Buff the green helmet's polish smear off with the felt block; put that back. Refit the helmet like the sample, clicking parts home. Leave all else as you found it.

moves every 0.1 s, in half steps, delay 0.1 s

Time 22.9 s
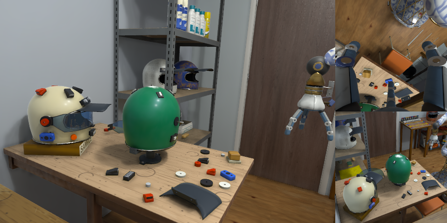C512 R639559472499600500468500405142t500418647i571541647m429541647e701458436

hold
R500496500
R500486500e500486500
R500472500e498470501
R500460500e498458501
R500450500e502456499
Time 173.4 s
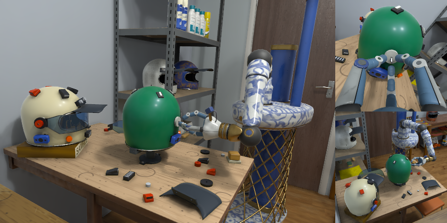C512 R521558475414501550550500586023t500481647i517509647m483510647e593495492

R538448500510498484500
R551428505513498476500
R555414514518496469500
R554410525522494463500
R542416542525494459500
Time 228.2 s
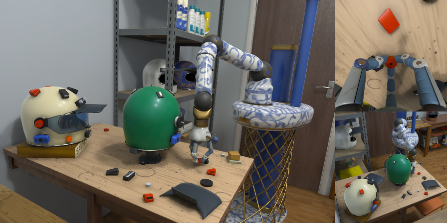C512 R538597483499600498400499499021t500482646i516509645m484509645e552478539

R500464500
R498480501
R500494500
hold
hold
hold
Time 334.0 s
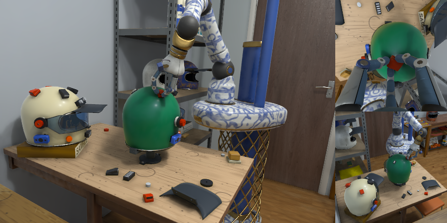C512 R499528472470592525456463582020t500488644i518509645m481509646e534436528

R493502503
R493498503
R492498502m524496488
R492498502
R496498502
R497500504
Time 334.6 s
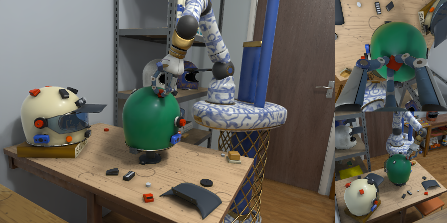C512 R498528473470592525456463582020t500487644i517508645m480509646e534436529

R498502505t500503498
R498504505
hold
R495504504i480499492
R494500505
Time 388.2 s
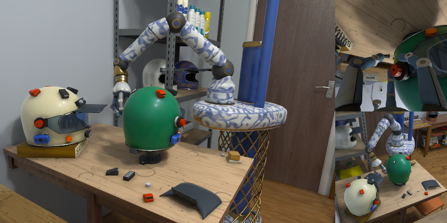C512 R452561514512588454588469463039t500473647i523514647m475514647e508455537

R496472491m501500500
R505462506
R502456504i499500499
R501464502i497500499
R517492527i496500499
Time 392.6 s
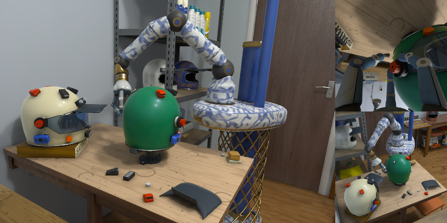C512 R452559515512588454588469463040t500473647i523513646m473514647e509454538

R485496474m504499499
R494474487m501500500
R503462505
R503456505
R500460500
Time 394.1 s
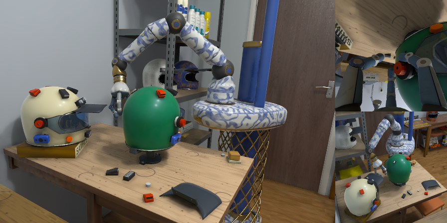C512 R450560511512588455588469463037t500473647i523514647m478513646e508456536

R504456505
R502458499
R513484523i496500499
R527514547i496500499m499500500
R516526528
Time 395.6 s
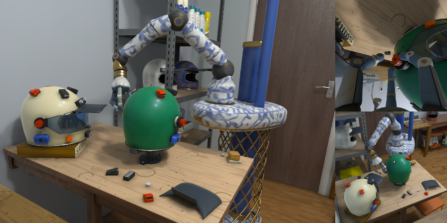C512 R451553513512588455588469463040t500473647i527514647m477513646e510453536

R527514547i496500499
R516526528i499500500
R495528489
R489540477m502499500
R491544480m504499500
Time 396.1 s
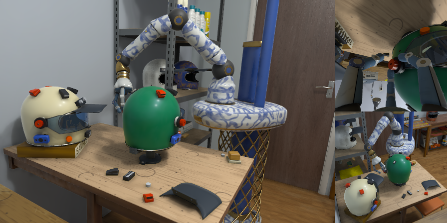C512 R453556516512588454588469463040t500473647i523514647m473514646e510452539

R490524478
R487498473m505499500
R496480491m502500500
R507476514m499500500
R508484516
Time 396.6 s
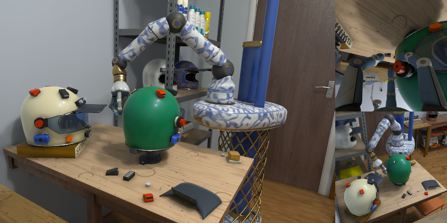C512 R451559513512588455588469463037t500473647i523513647m478513647e508455536

R503494507
hold
hold
hold
hold
R504498498t500503500i497498500m503499500
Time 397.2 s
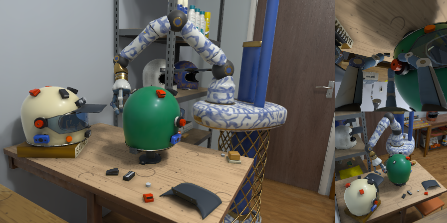C512 R452557514512588455588469463038t500473647i523513647m476513647e509454537

R505496497t500509500i493496500m508496500
Rt500512500i489494500m511494500
Rt500503498i496498498m505498498
Rt500506496i488494493m512494493
Rt500512492i478488486m522489486
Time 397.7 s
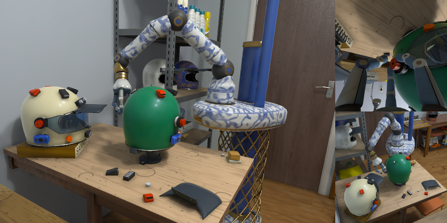C512 R452556514512588455588469463024t500483646i519510648m480510648e510453537

R500498500504500498500t500517490i473485481m528485481
R498498501511500495500t500512493
R494498501520500491500t500505497i474489483m526489483
R492496502528502484500t500501500m526491484
R492496502535502481500
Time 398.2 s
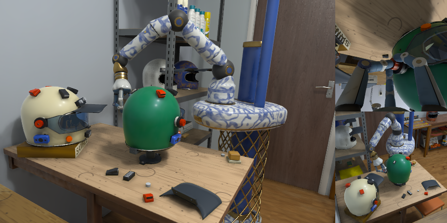C512 R453557513516591461587468461011t500497637i518505645m482505644e510454534

R492496502539500479500
R490496502537500480500
R490498502533500482500i473491484
R491498504525500488500e487546468
R493498503516500492500i472491483e492536475
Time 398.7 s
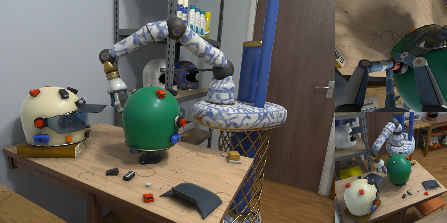C512 R453557513532594489580467451011t500497638i518504645m482506644e507465523

R494498505509500496500i473490483
hold
hold
Ri473491483
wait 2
Ri485495493m514494494
R496498506i499500500m501500500
Rt500499500i501500500m499500500e499506494
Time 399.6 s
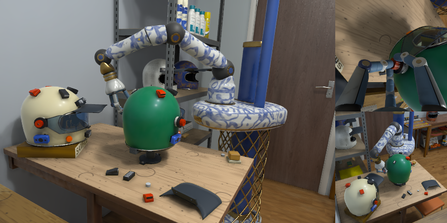C512 R453557513536593496579467448011t500497637i519505645m482506644e506470519

R495500504t500498500i501500499m499500499
Rt500497501i502501500m500499499
R497500504t500496501i502501500m500500499e497508495
R494500505t500488504i504505500m497504500
R493500503t500484507i503506501m496506501
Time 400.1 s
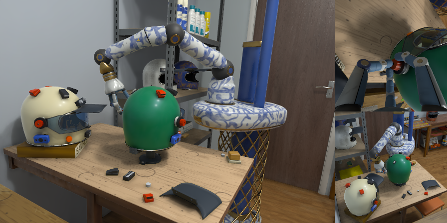C512 R452557514536593496579468448018t500494638i521506646m479508645e506471518

R495500504t500485507i502506501
Rt500490504m499503501
Rt500494502i500502500m501500501
hold
Rt500498501i500501500
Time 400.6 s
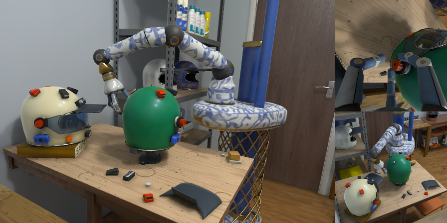C512 R451557514536593497579468448037t500475646i524513646m476514646e505472518

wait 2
R501500502487500506500
R504500503474500515500
R504498505468500517500
R504498503468500517500
R502500504469500519500
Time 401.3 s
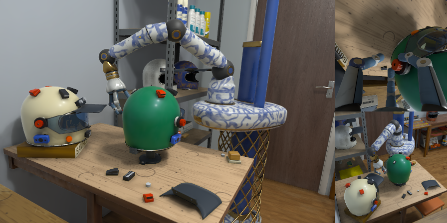C512 R451557514528594483582467453038t500473647i523513646m477513647e507465522

R502500504469500519500
R503500505470500516500
R501500502472500516500
R500494496483500510500
R498486492493500503500
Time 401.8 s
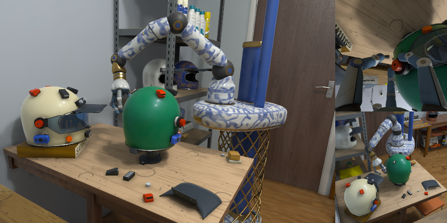C512 R451557514514589457587469462038t500473647i523513646m477513647e509456531

R495474489
R496466495
R513486523i497500499
R529514546
R515526526i499500500
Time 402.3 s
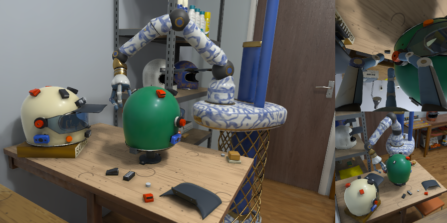C512 R452552514512588454588469463038t500473647i524514647m477513647e511453533

R494528492
R489540477m501499500
R491552476
R489542472
R486506471m504496500
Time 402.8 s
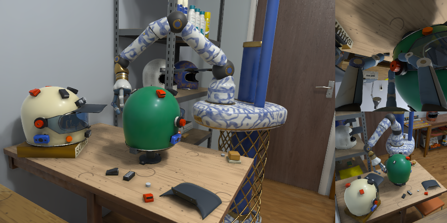C512 R452559515513587453587468464041t500473647i524514647m473516647e508457533

R495474489m502499500
R503462505
R503456505
R500458500i497500499
R513486523i496500499
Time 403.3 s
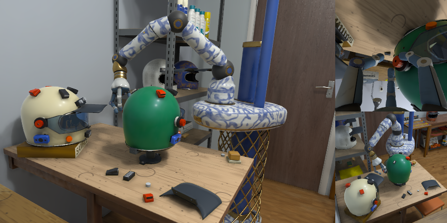C512 R451554513512588454588469463039t500473647i526514647m477513647e510455532

R527516547
R515526526i499500500
R495526489
R489540477
R491548480
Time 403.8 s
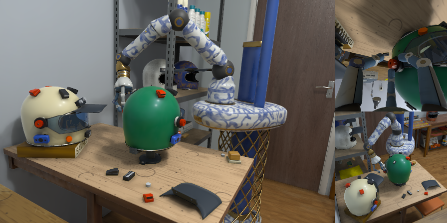C512 R453555517512588453588469463040t500473647i523514647m475516647e510454534

R488526479m505498499
R485496474m505498499
R494474487m501500500
R503464505
R503456505
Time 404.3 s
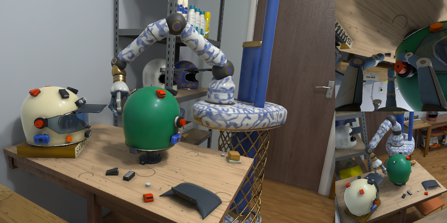C512 R450559512512588454588469463037t500473647i524514647m477513646e509457531

R500458500
R512486521
R528514544
R516526528
R494528492
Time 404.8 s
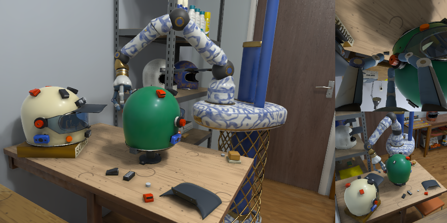C512 R453553517512588454588469463038t500473647i523514647m477513647e512452533

R489540477
R491548480m502497500
R490526478m505497499
R486498476m505498499
R496480491m502499500
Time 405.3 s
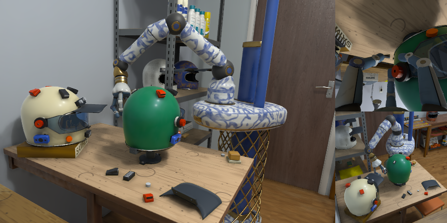C512 R451561514513588454587468463039t500473647i523514647m476514647e508458532

R506476513m500501500
R508484516m499501500
hold
hold
hold
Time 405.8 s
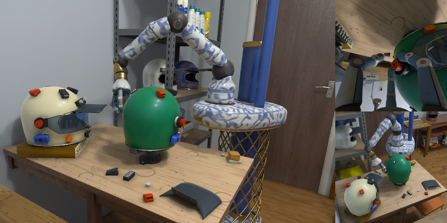C512 R451557514512588454588469463038t500473647i523514647m477514647e509456532

hold
R504496498t500506500i495497500m505497500
R507496497501500502500t500511500i490494500m510494500
R505496497t500511500i490494500m511494500
Rt500503498i495497497m506497497
Rt500507494i485492490m516493490
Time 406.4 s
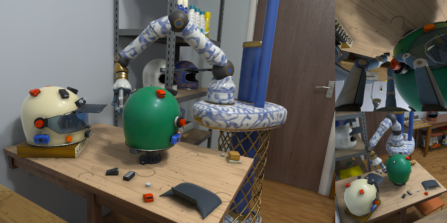C512 R452556514511588454588470463025t500483647i519510648m480510648e511455532

R500502500502500499500t500513491i476487483m525488483
R500500500505500497500t500514491i474486482m527487482
R496498502509500496500t500509495
R494498501519500489500t500502498
R492496502528500484500t500500501i474491484
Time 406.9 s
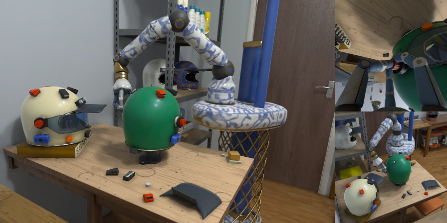C512 R453557513514589458587469462011t500497637i518505645m481505644e511455530

R492496502535500481500
R492496502537500480500m524491486
R492498502538502482500t500501499
R492498502534500484500m524491486
R493500503525500488500
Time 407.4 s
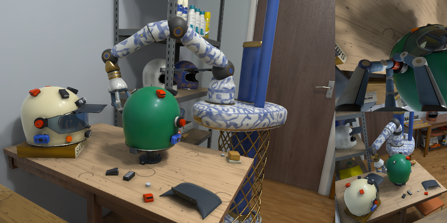C512 R453557513529594484582467453011t500497638i519503645m483505644e509464520

R494500505516500492500
R496500506509500496500t500499500
Rt500502500i479497489m525488485
Rt500503500m524488485
Ri480498490
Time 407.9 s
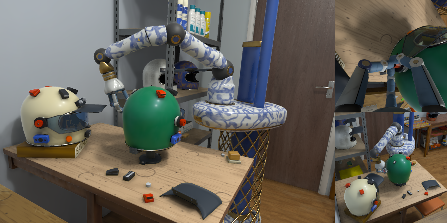C512 R452556512535593496580468449003t500498636i511497640m486507643e506471517

Ri480497489m524487484
R501498502500500500500m524487484
Rt500503499
Rt500505498i478497488m525487484
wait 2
R504504514
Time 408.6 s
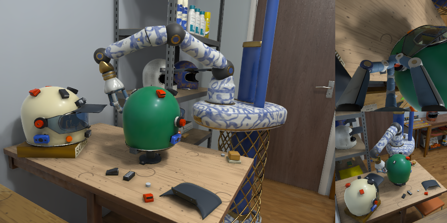C512 R452556512535594496580468449001t500499638i511496641m488506644e506471517

R505508520503502496500t500503498i480498489m522488485
R505508520t500502499i481499490m521489486
Rt500502500i482499491m520490487
Rt500501500i483500492m520490488
Rt500501500i483500492m520491488
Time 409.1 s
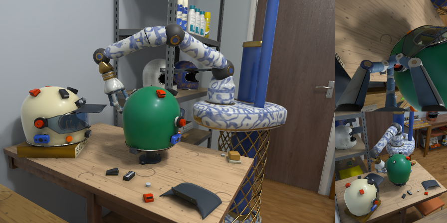C512 R452556512536593496579467449002t500499639i510497642m487506645e506471518

Rt500500501i484500493m519491490
Rt500499501i485501493m518492490
Rt500498502i487501495m517492492
Rt500497502i488502496m515493493
Rt500496502i489503496m515493493
R501498502500500500500i489503496m515493493
Rt500497502
Rt500497502i489503496
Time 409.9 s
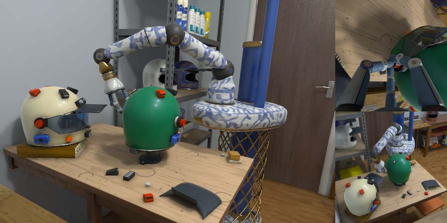C512 R452556512536593496579467448004t500498640i511497643m486506645e506471518

Rt500498502m515493493
Rt500498501
Rt500488506i505506504m501501501
R502506510
R507510514502500499500i505507504m502501501
R508510512i503506503
R506508508i501507502m507499499
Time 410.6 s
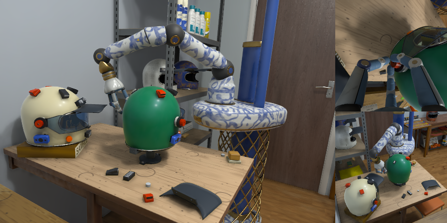C512 R452556513536593496579467449015t500487646i514499645m482508648e506471518

Ri501508503m510499498
Ri500509502m512498496
Ri500510502m514498495
Rt500500501i499510502m515497495
R505502502502500499500i499511502m516497494
Ri499511502m517496493
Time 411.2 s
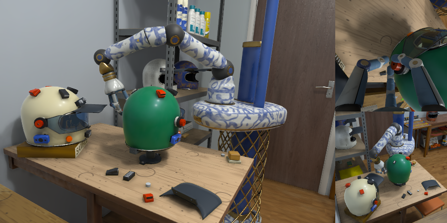C512 R452557514536593496579467448017t500485647i513502646m481509649e506471518

R503498501500500500500i499512502m518496493
Ri499513502m519496492
R503500501i498513502m520495491
Ri497513502m521494491
Ri497514502m522493490
Ri496514501m522493489
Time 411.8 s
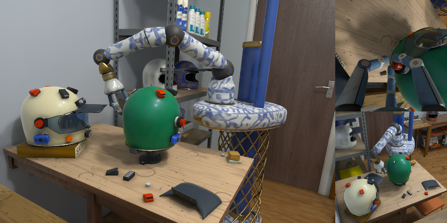C512 R451557514536593496579467449017t500486647i515503647m483510649e506472518

Rt500496499i499517500m519495489
Rt500491500i505521500m514498490
Rt500488500i509524500m510500490
Ri510525500m509500490
Ri510526501m508499492
Ri506516500m508499494
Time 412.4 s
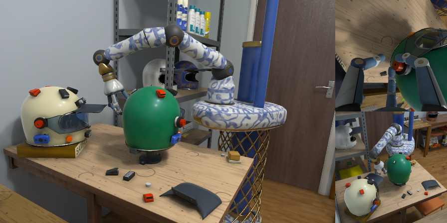C512 R451558514536593497579467449034t500474647i521516646m482512645e506472518

Ri505515501m507499496
Rm506499498
Ri504513502m505500499
R506498504i503512502m504500499
R506500504i503511502m504500500
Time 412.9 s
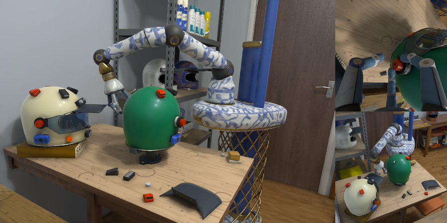C512 R451557514536593497579468449038t500473647i524519646m481513643e506472518

R503502505i502510502m503500500
R500502504i502509502m504500500
Ri500507502m503499501
Ri498502501
Ri496498500
Ri496496499m503499500
